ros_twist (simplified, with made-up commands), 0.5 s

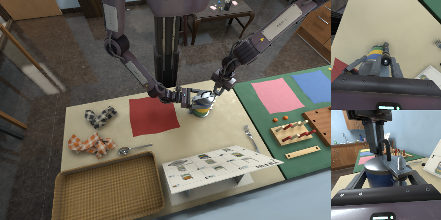R 331 104 120, 32 95 0, 95 -32 0, 96. L 332 177 169, 0 0 -100, 86 50 0, 23. Base. Camera 762 -223 844, -49 13 -86, 24 97 1

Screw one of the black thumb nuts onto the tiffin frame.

right_twist: {linear: {x: 0.000, y: 0.000, z: 0.000}, angular: {x: 0.00, y: 0.00, z: 0.00}}
right_gripper: {position: 0.091}
left_twist: {linear: {x: 0.000, y: 0.000, z: 0.000}, angular: {x: 0.00, y: 0.00, z: -0.63}}
left_gripper: {position: 0.000}
cmd_vel: {linear: {x: 0.000, y: 0.000}, angular: {z: 0.000}}
